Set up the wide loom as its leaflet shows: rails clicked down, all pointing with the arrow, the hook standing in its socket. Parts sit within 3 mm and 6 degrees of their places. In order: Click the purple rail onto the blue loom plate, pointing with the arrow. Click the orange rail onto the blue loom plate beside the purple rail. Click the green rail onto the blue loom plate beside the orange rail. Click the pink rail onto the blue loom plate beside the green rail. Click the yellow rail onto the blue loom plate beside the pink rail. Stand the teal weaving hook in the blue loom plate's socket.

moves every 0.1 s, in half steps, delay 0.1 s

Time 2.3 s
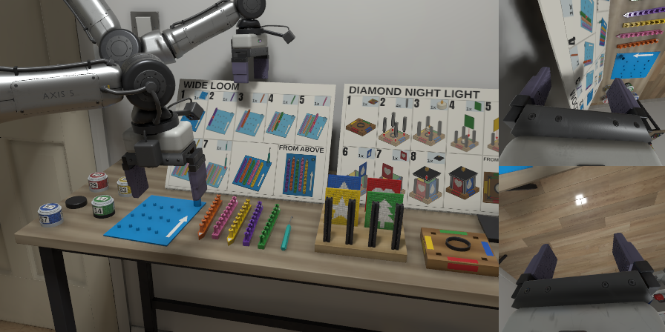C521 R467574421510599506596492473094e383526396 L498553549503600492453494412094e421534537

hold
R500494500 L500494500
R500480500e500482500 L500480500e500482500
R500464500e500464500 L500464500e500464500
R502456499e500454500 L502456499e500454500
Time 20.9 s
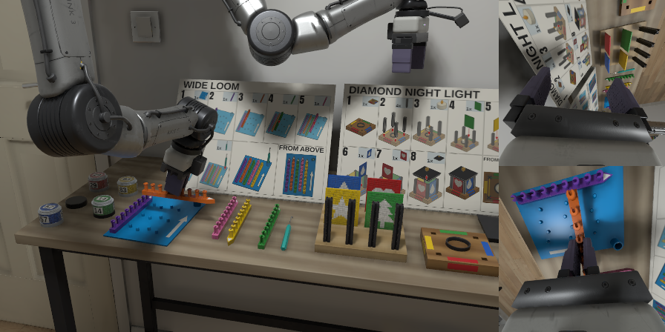C521 R452604491467594506518500598009e440541414 L586542517502600491445494416094e509523511

R468498499498426501500
R468500499499426503500
R468500499501424502500
R468500499500424500500
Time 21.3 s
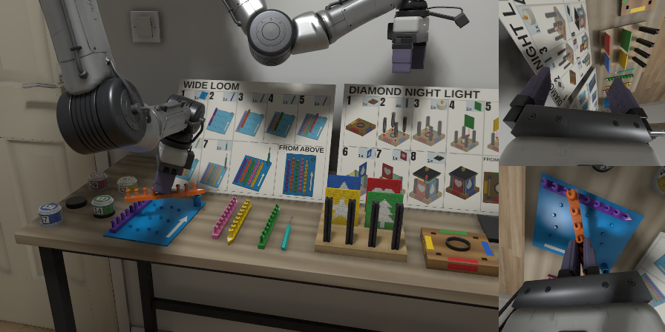C521 R445604491468594487463500593009e448541419 L586542517502600491445494416094e509523511

R468500501500426500500e534494530
R471500502500426500500e535494532
R472500500500426500500e531494533
R470504500500428500500
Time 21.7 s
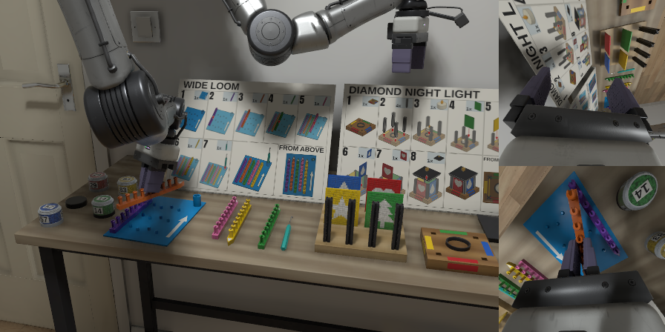C521 R439604491478594474423500564009e453540424 L586542517502600491445494416094e509523511

R479516501500448500500
R490524502500472500500
R496516501500488500500
R498506501
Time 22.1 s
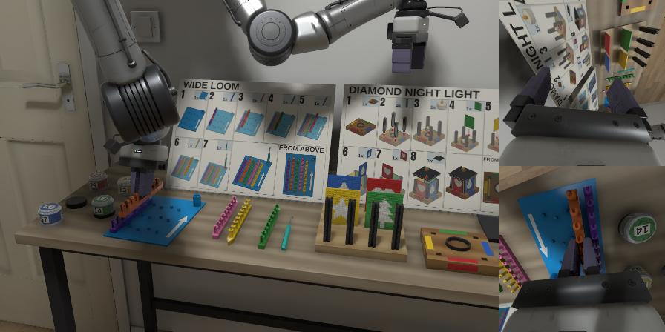C521 R435607491490594468404500529009e456539430 L586542517502600491445494416094e509523511

hold
hold
R500510500501500502500
R501522502500500504500
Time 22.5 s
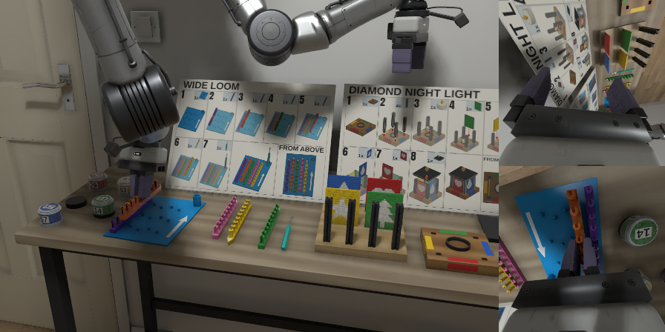C521 R435609491490594468404500528009e456539430 L586542517502600491445494416094e509523511

R501526502
R501524502
R500520500
R500514500
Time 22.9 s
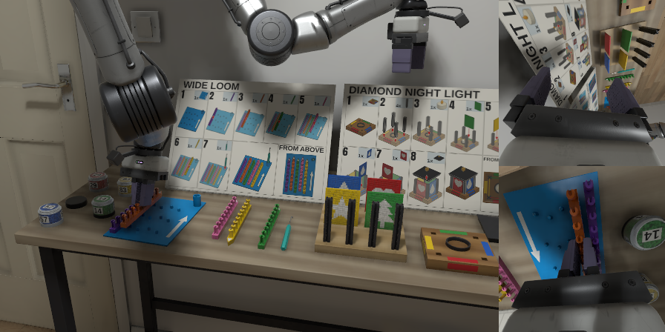C521 R435614491489594467404498528009e455540432 L586542517502600491445494416094e509523511

R500510500
R500510500
R501512497
R500512494
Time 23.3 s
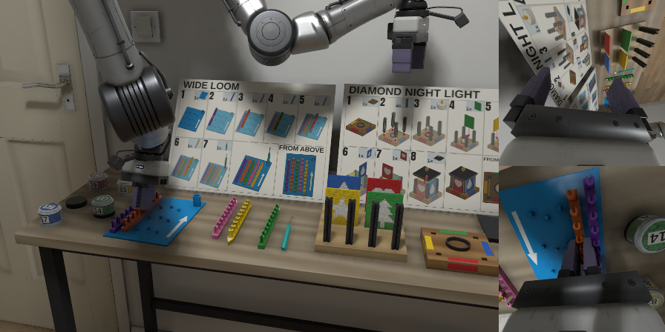C521 R435616491489594467404498528009e454540433 L586542517502600491445494416094e509523511

R500518489
R501522485
R501522485
hold
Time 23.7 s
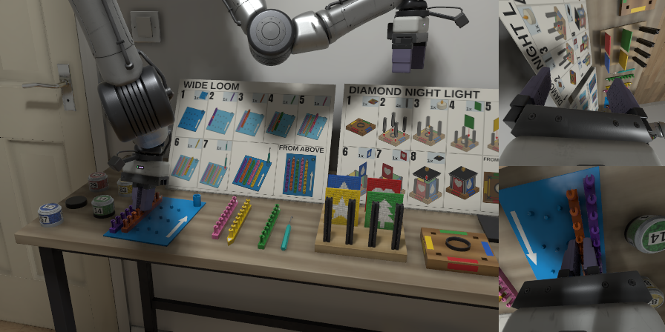C521 R435616491489594468404498528009e454540432 L586542517502600491445494416094e509523512

hold
R499512492499500498510
R499502498499500498505
R500500500
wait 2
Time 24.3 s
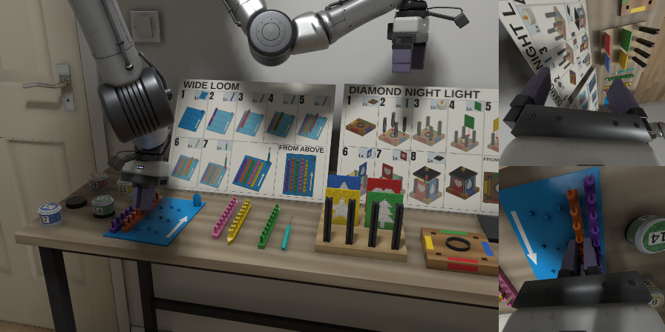C521 R435616491489594467404498528018e454540432 L586542517502600491445494416094e509523511

hold
hold
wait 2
R500478500e512496493
R504456499500504500511e518494485
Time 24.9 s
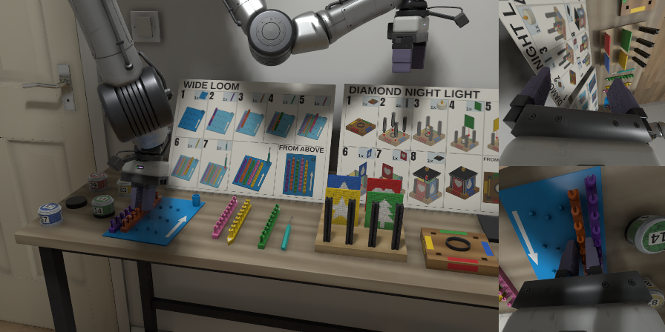C521 R435616491489594467404499528014e454540433 L586542517502600491445494416094e509523511

R518448496500520500500e516494473
R531454493498540501500
R545472490498558501500
R551492488498570501500
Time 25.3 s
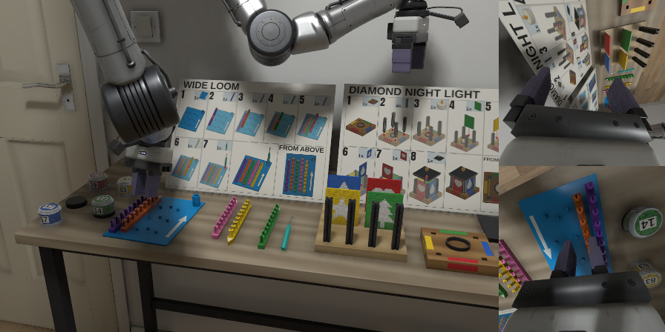C521 R440605490483594470411499546025e456539425 L586542517502600491445494416094e509523511

R555502486498574501500
R555502488500574500500e487498464
R556502490500572500500e488498468
R559502491500574500500e485500471
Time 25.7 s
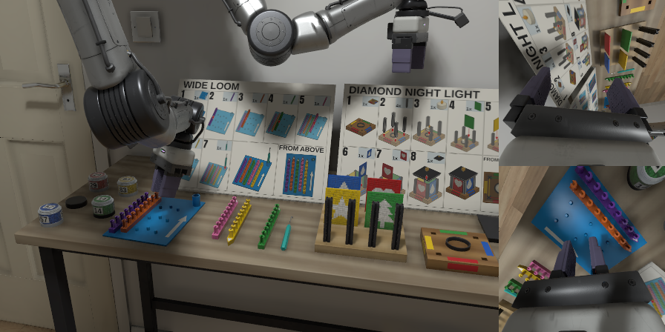C521 R451605488469594483449499586025e453539417 L586542517502600491445494416094e509523511

R559504491500574500500
R558504489500572500500
R556502490500572500500
R559502491500574500500
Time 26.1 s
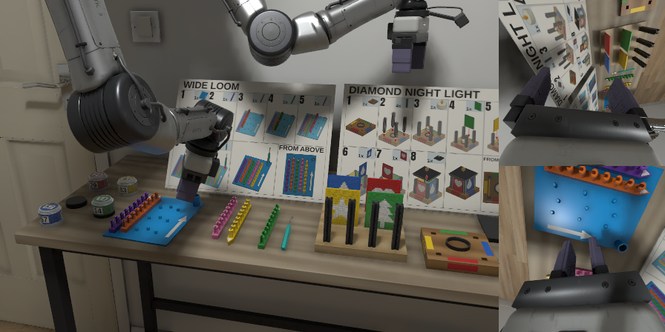C521 R464606486464593501501499600025e449539413 L586542517502600491445494416094e509523511

R560502491501574502500
R560502491501572502500e484500491
R560502491500572500500
R562502490500572500500
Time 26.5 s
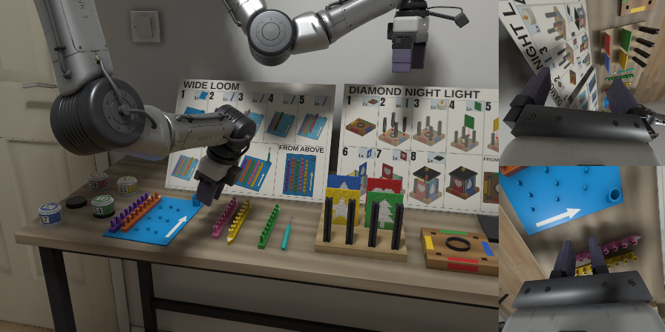C521 R477606484469593520553499585025e444540411 L586542517502600491445494416094e509523511

R562502490500574500500
R564502489500574500500
R564502489500572500500
R564502489502572499500e484506514
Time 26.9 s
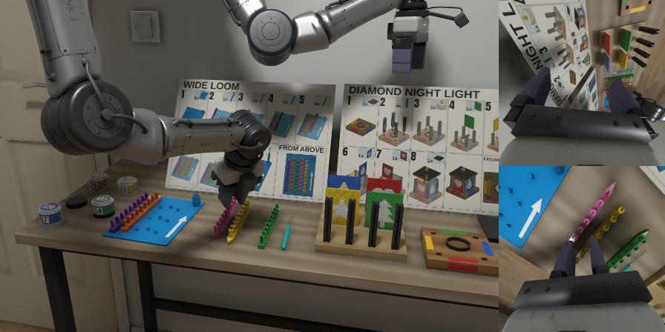C521 R491607481483593534590500544025e440541413 L586542517502600491445494416094e509523512

R564502487502574499500e485506516
R561502486500572500500
R553500489500562500500
R544500492500548500500
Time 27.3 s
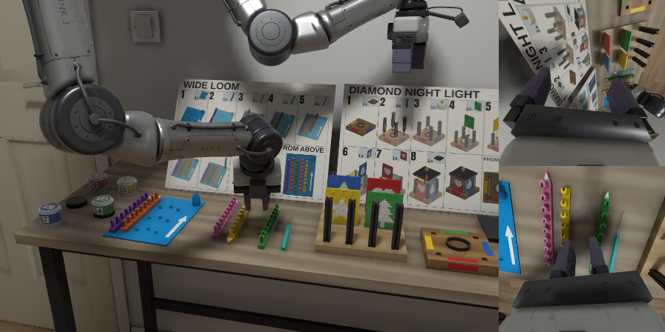C521 R504607478503592538600500492025e437542418 L586542517502600491445494416094e509523511

R524500495499528498500
R508500499
hold
hold
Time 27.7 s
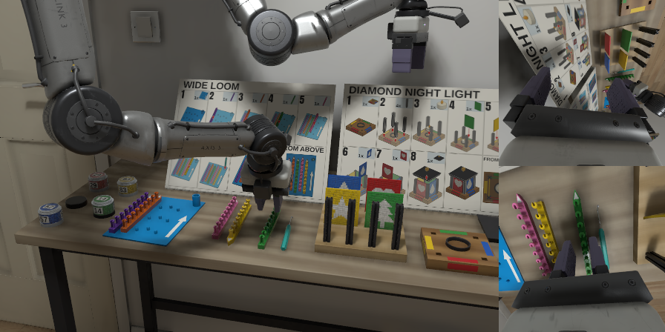C521 R508607478510592537597500475025e436543421 L586542517502600491445494416094e509523511

R499516498
R499530498
R499536498
R500532500
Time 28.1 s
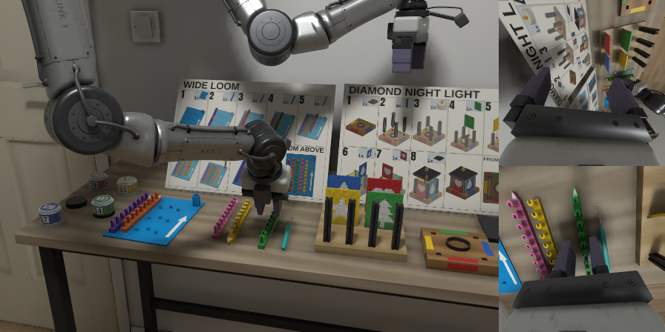C521 R508611477510592537597500475025e437543422 L586542517502600491445494416094e509523511

R500528500
R500522500
R499514498
hold
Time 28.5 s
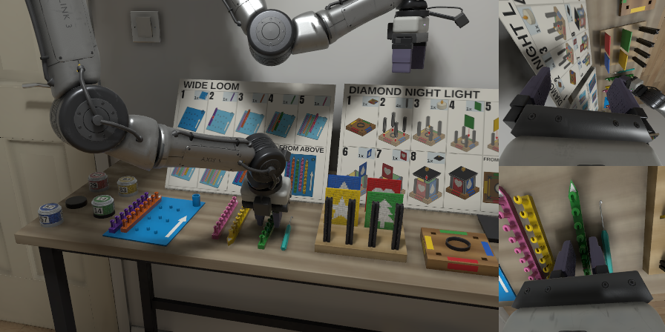C521 R508617477510592537597500475025e438543423 L586542517502600491445494416094e509523511

R500500500
R501500502500500500474
hold
hold
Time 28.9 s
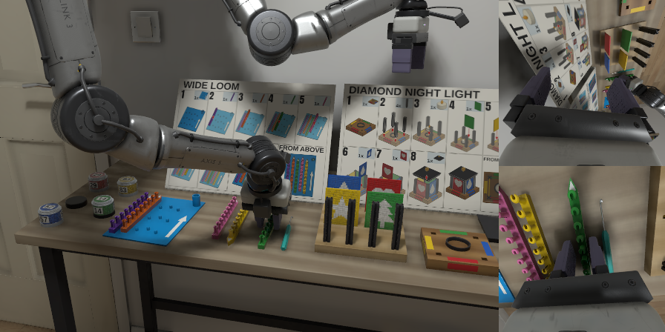C521 R508617477510592537597500475025e438543424 L586542517502600491445494416094e509523511

hold
hold
hold
hold
hold
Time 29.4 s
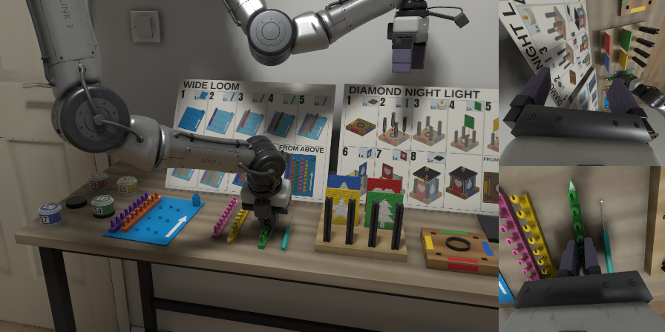C521 R508617477510592537597500475010e438543424 L586542517502600491445494416094e509523511

hold
hold
R500478500e499498485
R497454499
R483440500
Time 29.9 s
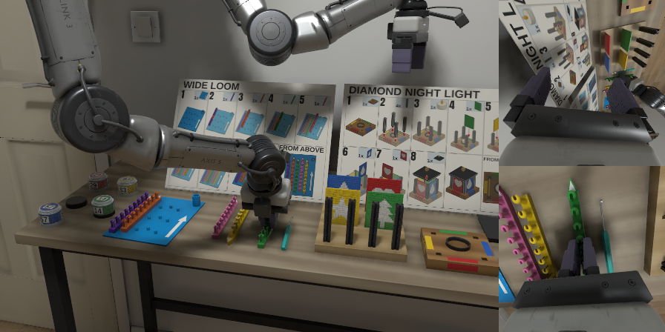C521 R508614477510592537597499475009e437543421 L586542517502600491445494416094e509523512

R462440506
R434462512
R412486515
R400500518501502502500e419498489
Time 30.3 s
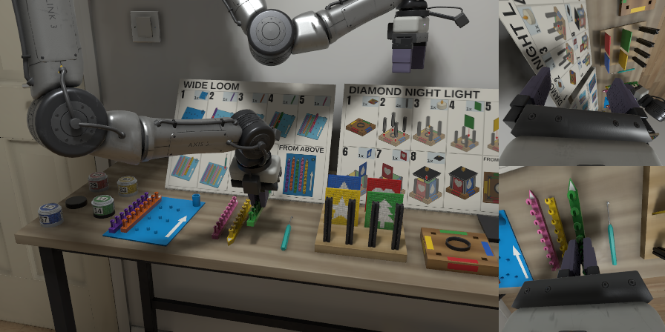C521 R498604479510592537597499475009e424543418 L587542517502600491445494416094e509523512

R400502518e421494488
R401502515500502500500e421490493
R400500518e420486495
R400500518e422484497
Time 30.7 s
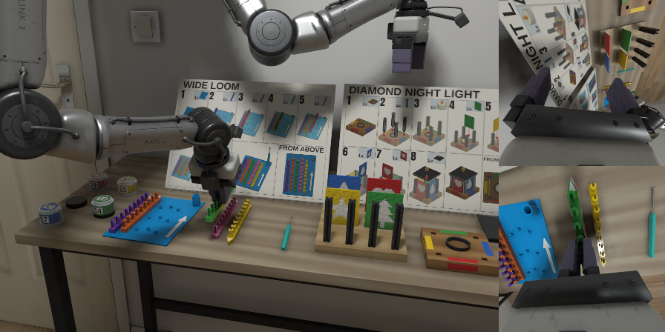C521 R477604482510592537596500474009e407541416 L587542517502600491445494416094e509523511

R402500517500502500500e423480499
R402500517e425476500
R402502517e427474499
R407502515e432474501
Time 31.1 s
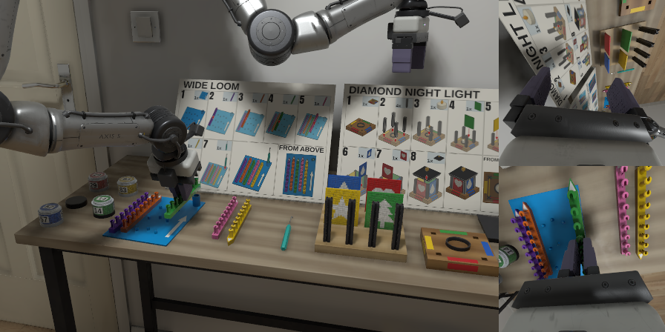C521 R455604486511592537596500473009e391536416 L586542517502600491445494416094e509523512

R416506514500502500500e441476502
R446516509
R476524505
R496518501
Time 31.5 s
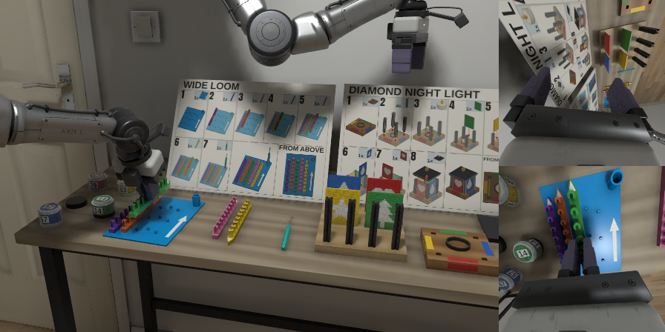C521 R440606488511592536596499472009e383533417 L586542517502600491445494416094e509523511

hold
hold
R500500500
R500502500
R497512499501500502500
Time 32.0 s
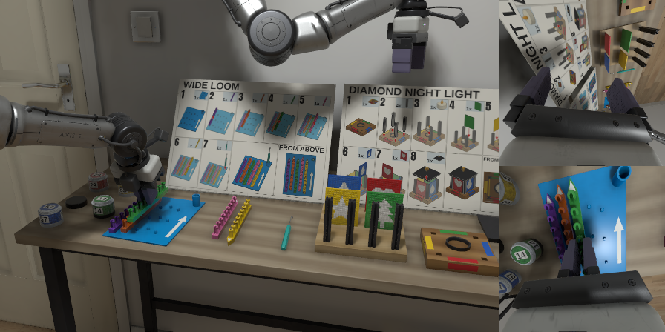C521 R440608489511592536596499472009e383533417 L586542517502600491445494416094e509523511

R497522499
R499526498501498502500
R498524501
R500520500
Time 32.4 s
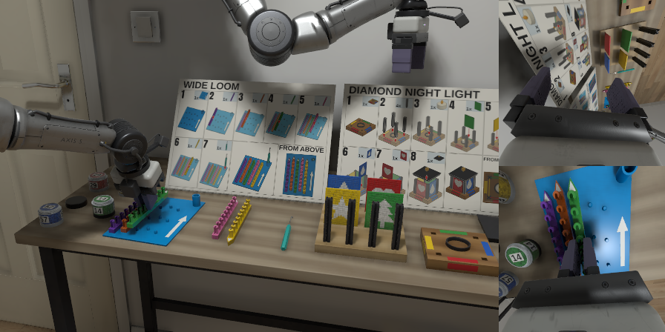C521 R440613488510592537596501473009e385534418 L586542517502600491445494416094e509523511

R500514500
R499512498
R500512500
R499512498
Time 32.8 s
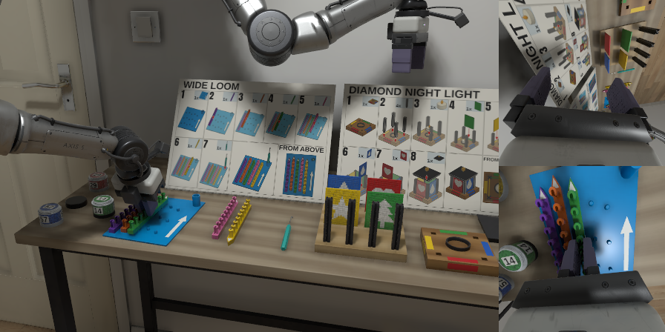C521 R440616488510592537596501473009e386535419 L586542517502600491445494416094e509523511

R499514496
R496518495
R495522493
hold
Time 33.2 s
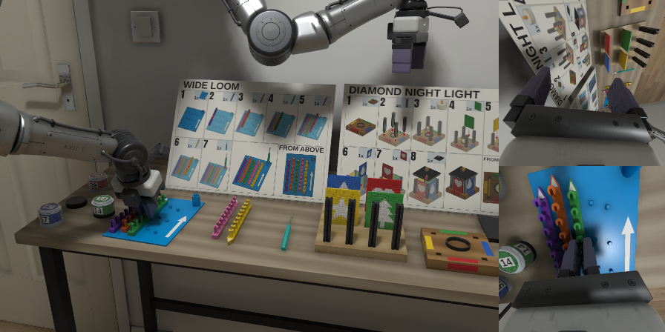C521 R440616488510592538596501473009e386535419 L586542517502600491445494416094e509523511

R495522493498500501500
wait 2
R499512496498500501510e508502499
R499502498498500501505e506502498
R500500500
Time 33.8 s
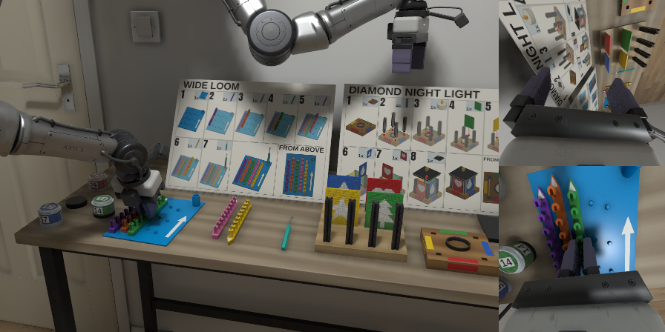C521 R440616488510592537596500473009e386535418 L586542517502600491445494416094e509523511

hold
hold
R500500500
hold
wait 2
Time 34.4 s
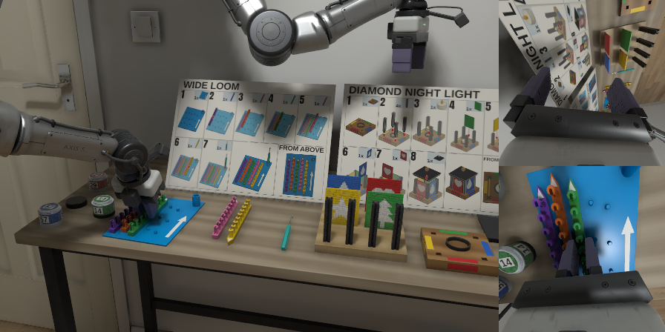C521 R440616488510592537596500473014e386535418 L586542517502600491445494416094e509523511

hold
R500478500
R506456500500500500512
R529448498
R557456498498498501500e530512495
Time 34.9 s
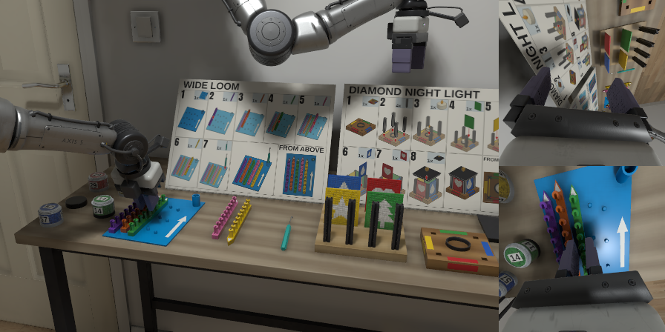C521 R442609488510592537596501473014e385534417 L586542517502600491445494416094e509523511

R583474499498496501500e558524502
R600494499e574530509
R604504500500496500500e581530513
R604506498e584526514
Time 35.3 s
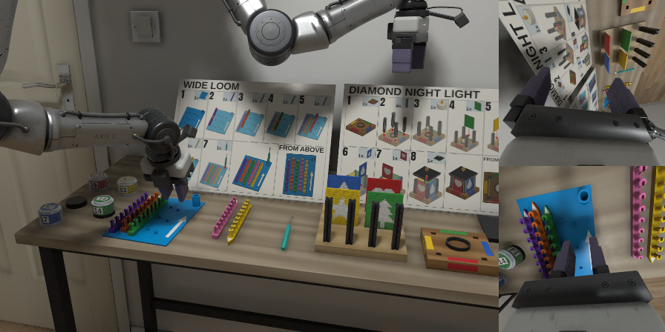C521 R459606488509593536597501475026e395538418 L586542517502600491445494416094e509523511

R599506498497496499500e582520515
R591504498e576516515
R570502500500498500500
R546502498500498500500
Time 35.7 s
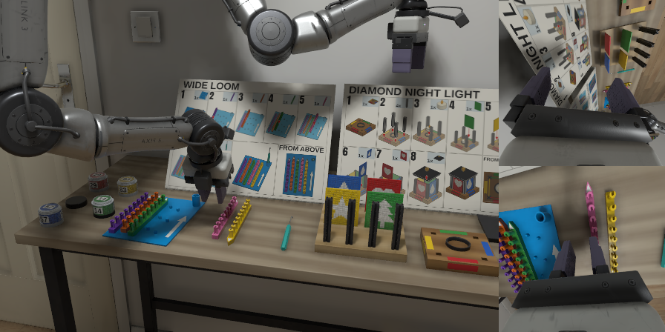C521 R481607488508593536597500477026e415543422 L587542517502600491445494416094e509523511

R521502499
hold
hold
hold
hold
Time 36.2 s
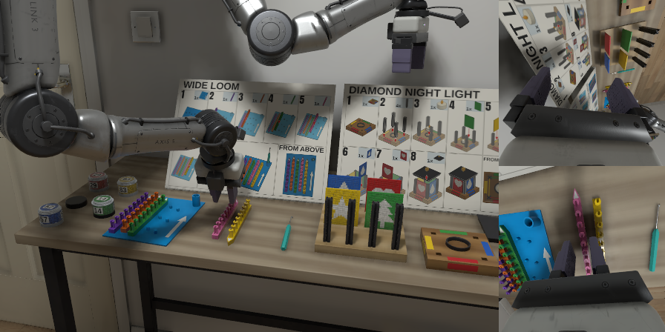C521 R484607488508593535598500478026e418544423 L586542517502600491445494416094e509523511

R499516498
R499530498
R499536498
R502532499
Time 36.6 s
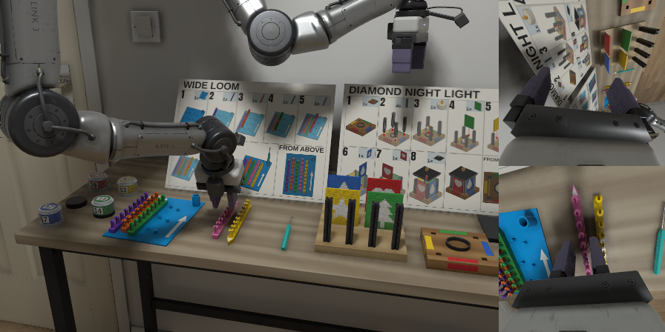C521 R483611487508593536598500478026e418544423 L586542517502600491445494416094e509523511

R502528499
R500522500
R500514500
hold
